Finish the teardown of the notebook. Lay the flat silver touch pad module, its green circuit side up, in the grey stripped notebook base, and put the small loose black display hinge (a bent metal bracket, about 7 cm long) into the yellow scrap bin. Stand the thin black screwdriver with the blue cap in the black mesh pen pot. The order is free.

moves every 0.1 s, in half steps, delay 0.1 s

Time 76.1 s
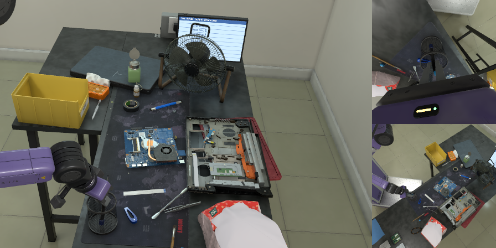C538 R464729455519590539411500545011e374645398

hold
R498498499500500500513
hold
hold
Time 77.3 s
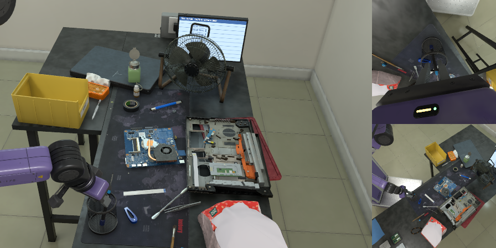C538 R462725453520590539411500545024e372642397

R469448441500500500530
R469454434500500500523e448454496
R473462439e449480512
R478470451e455500522
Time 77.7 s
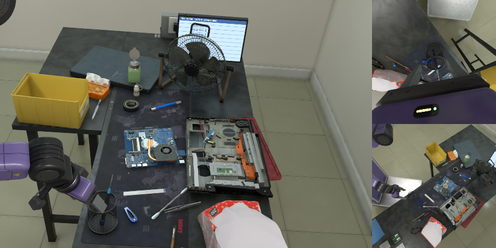C538 R456714440520590539411500545081e363631394

R487482473e474506516
hold
hold
hold
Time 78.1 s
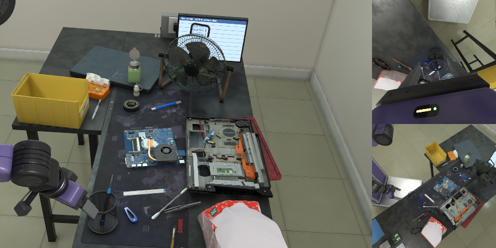C538 R453710433520590539411500545080e356631397

hold
hold
hold
hold
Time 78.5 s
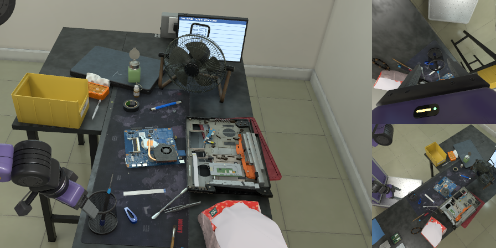C538 R453710433520590539411500545080e357631397

hold
hold
hold
hold
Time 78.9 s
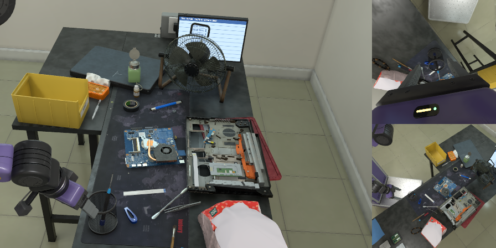C538 R453710433520590539411500545080e357631397

done
